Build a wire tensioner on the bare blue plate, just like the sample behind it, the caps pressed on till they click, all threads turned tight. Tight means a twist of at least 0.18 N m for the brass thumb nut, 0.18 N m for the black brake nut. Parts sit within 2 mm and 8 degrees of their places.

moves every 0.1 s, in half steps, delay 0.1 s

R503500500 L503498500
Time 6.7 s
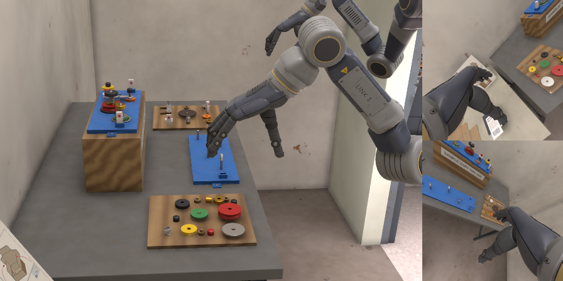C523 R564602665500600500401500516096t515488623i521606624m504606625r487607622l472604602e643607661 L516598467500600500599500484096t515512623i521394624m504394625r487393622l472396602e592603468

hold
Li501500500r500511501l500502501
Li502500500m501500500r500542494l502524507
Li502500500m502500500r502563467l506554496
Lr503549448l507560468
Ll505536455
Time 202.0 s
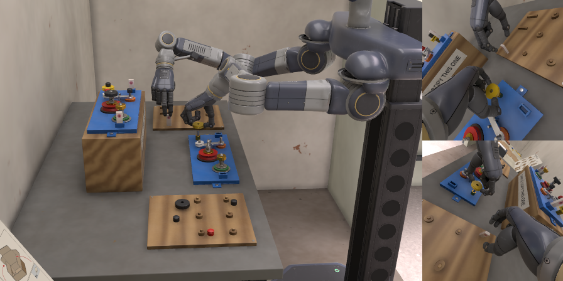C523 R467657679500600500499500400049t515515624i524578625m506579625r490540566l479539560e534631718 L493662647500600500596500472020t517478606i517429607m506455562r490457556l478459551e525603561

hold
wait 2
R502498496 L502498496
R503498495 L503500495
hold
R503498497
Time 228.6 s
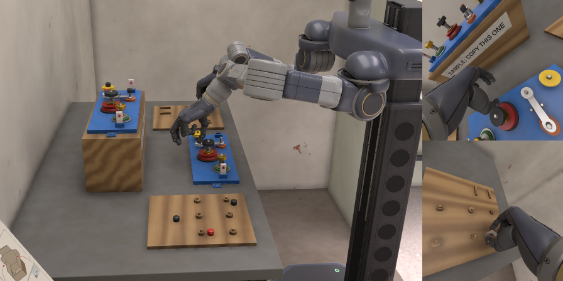C523 R501665714500600500414500551010t515530624i515565625m507544574r490540566l478539560e584646740 L489658616500600500600500505045t516476623i524416625m506416625r490460566l478461559e533587541

L531502463t498515501e516490473
L506500455t496510500
L485500458
L470500473t493500499
L460498490t493494500
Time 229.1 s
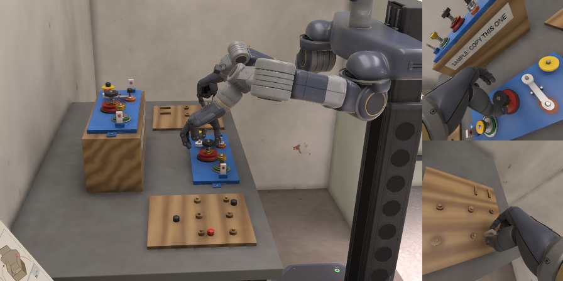C523 R501664713500600500414500551010t515530624i515564625m507544574r490540566l478539560e584646740 L495658609500600500600500505069t522500624i524416625m506416625r490460566l478461559e536586535

L459498511t495489500
L468498530t501488500e482504531
L482498528t507488501
L496496520t513490501
Lt515495501
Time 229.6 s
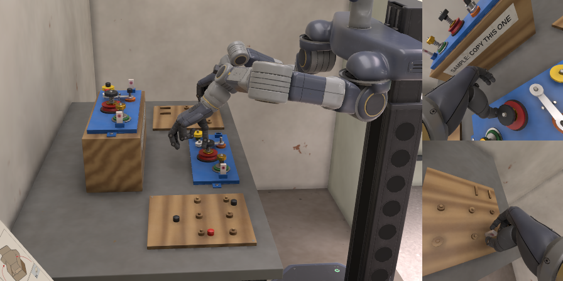C523 R501664713500600500414500551010t515530624i515565625m507544574r490540566l478539560e584646739 L487659609500600500600500505063t503494622i524416625m506416625r490460566l478461559e535587537

Lt513501501
L507500505t509505501
L513500518500500500500t506508501
L524502532t504510501
L538502526t501512501
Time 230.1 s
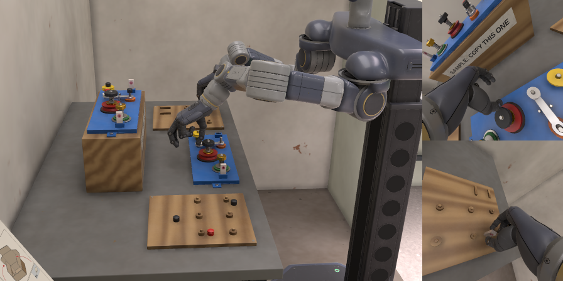C523 R501664713500600500414500551010t515530624i515564625m507544574r490540566l478539560e584646740 L487658613500600500600500505050t520481624i524416625m506416625r490460566l478461559e534588539

L546502508t497513500e500494506
L547498484t495510500e510490487
L542496469t494503500e516488473
L534496479t495498500
L526498494t497496500
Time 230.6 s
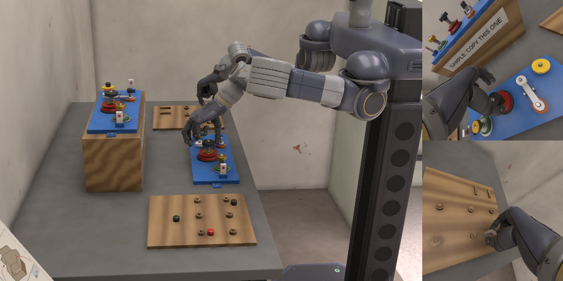C523 R501664713500600500414500551010t515530624i515565625m507544574r490540566l478539560e584646740 L498658613500600500600500505065t518496625i524416625m506416625r490460566l478461559e535586539

L516498500t499496500
hold
hold
hold
Lt499495500i500505500m500505500
hold
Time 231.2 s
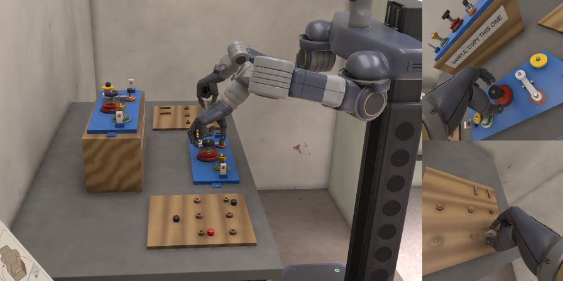C523 R501665714500600500414500551010t515530624i515565625m507544574r490540566l478539560e584646740 L501658612500600500600500505060t516491625i524416625m506416625r490460566l478461559e535585538

Lt500496500i500505500m500505500
Lt500496500i500505500m500505500
Lt500496500i500505500m500505500
Lt500496500i500505500m500505500
Lt500496500i500505500m500505500
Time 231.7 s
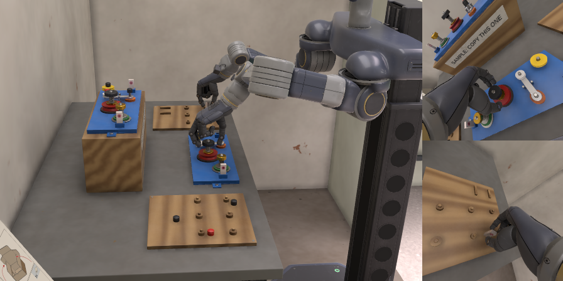C523 R501665713500600500414500551010t515530624i515564625m507544574r490540566l478539560e584646740 L501658612500600500600500505045t515484625i524424625m506424625r490460566l478461559e535585538

Lt500496500i500505500m500505500
Lt500495500i500505500m500505500
Lt500495500i500501500m501500500
Lt500495500m500499500
Lt500494499i500504499m500504499
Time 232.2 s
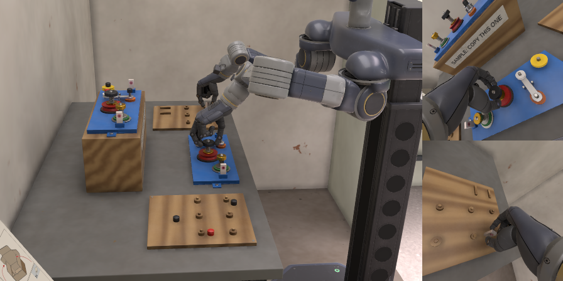C523 R501665713500600500414500551010t515530624i515565625m507544574r490540566l478539560e584646740 L501658612500600500600500505034t515478625i524430626m506429626r490460566l478461559e535585538

Lt501483495i499512497m499512496r500500498l501499498
Lt503472491i498517496m499517494r500500497
L503500500500512500500i498516496r500500497l501499497
L504498499500530500500t502471490i498516495r500500497
R503498497 L504498499500544500500t502468489i498517495m500516494r500500497l500500498e523502459
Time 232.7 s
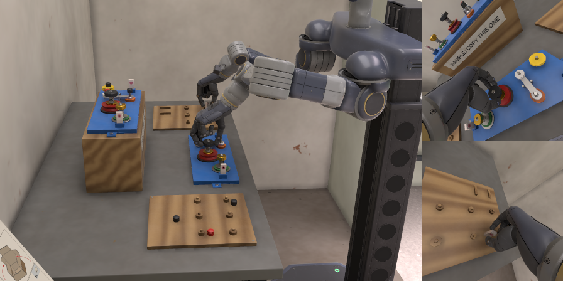C523 R501665714500600500414500551010t515530624i515565625m507544574r490540566l478539560e584646740 L501658612500600500600500502030t516476624i524432625m505431625r490460563l479460557e536585537

L504498499500550500500t501468488i497518494r500500497l500500498
L503498500501542502500r500499497l500500498
L503498500503528500500r500499497l500499498
L504498499502520499500e511500485
L502498499500500500500t499468488r500499498l500499498
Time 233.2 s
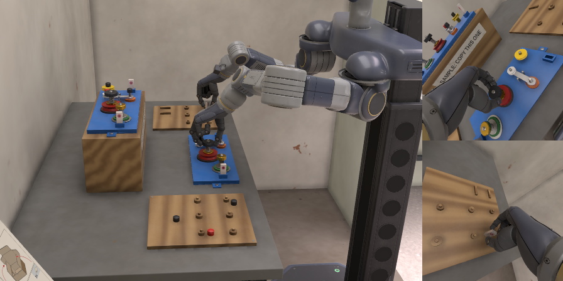C523 R501665713500600500414500551010t515530624i515565625m507544574r490540566l478539560e584646740 L501658612500600500593500464029t518475624i523431625m505432625r490459558l478459553e541587527

hold
hold
Lt498468488r500499499l500499499
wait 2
L503498500500514500500
L502498499500532500500
